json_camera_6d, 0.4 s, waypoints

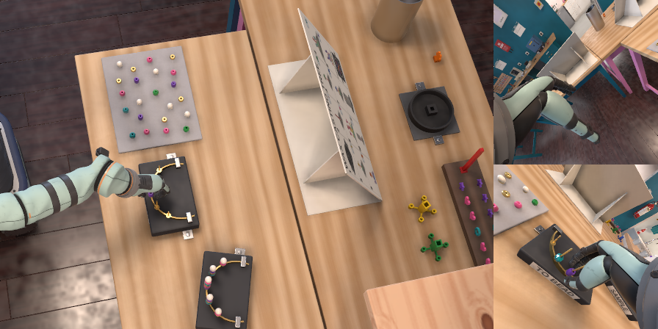R -226 67 1927, -9 38 92, 98 -13 15, 19, tips 12 23 104, 21 55 105, 5 56 105. L -456 -671 1918, -10 38 92, -93 28 -21, 81, tips 13 10 103, 18 -89 104, 3 -90 105. Base. Camera 1874, 9 -38 -92
{"right": {"position": [-0.226, 0.067, 1.927], "rotation": [-0.172, -0.918, 0.358, 0.981, -0.125, 0.150], "gripper": 0.019, "thumb": [0.012, 0.023, 0.104], "index": [0.021, 0.055, 0.105], "middle": [0.005, 0.056, 0.105]}, "left": {"position": [-0.456, -0.671, 1.918], "rotation": [0.343, 0.882, -0.323, -0.934, 0.285, -0.215], "gripper": 0.081, "thumb": [0.013, 0.010, 0.103], "index": [0.018, -0.089, 0.104], "middle": [0.003, -0.090, 0.105]}, "base": [0.000, 0.000, 0.000]}

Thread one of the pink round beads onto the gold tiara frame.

{"right": {"position": [-0.224, 0.057, 1.904], "rotation": [-0.172, -0.918, 0.358, 0.981, -0.125, 0.150], "gripper": 0.021, "thumb": [0.013, 0.022, 0.104], "index": [0.020, 0.056, 0.105], "middle": [0.005, 0.056, 0.105]}, "left": {"position": [-0.456, -0.671, 1.918], "rotation": [0.343, 0.881, -0.324, -0.934, 0.285, -0.215], "gripper": 0.081, "thumb": [0.013, 0.010, 0.103], "index": [0.018, -0.089, 0.104], "middle": [0.003, -0.090, 0.105]}, "base": [0.000, 0.000, 0.000]}
